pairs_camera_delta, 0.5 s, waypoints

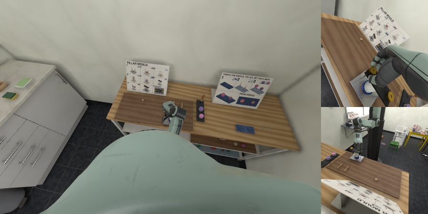R 50 48 941, -1 47 88, -33 -83 45, 34, tips 19 30 148, 31 82 149, 9 82 150, -13 49 79. Camera 979, 0 -52 -86

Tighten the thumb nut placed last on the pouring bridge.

position x=+0 y=-1 z=+1 rotation rx=-0.5 ry=-11.7 rz=-18.9 grip=+1 thumb thumb_x=+1 thumb_y=+0 thumb_z=+0 index index_x=+0 index_y=+0 index_z=+0 middle middle_x=+0 middle_y=+0 middle_z=+0 ring ring_x=+0 ring_y=+0 ring_z=+0
